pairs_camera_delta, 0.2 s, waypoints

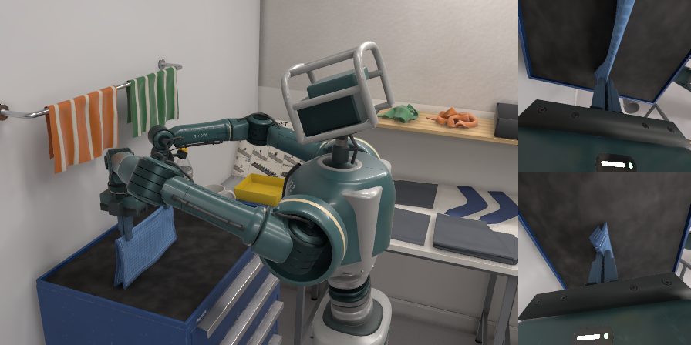R -278 95 1549, -1 93 37, 94 14 -32, 2. L -346 165 1372, -1 93 37, 94 14 -31, 2. Base. Camera 973, 2 -93 -37

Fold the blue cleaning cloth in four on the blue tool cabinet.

R: position x=-3 y=-7 z=-2 rotation rx=+0.1 ry=+0.0 rz=+0.0 grip=-2 | L: position x=-2 y=-7 z=-2 rotation rx=-0.1 ry=+0.0 rz=+0.0 grip=+1 | base forward=+0 left=+0 turn_left=+0.0
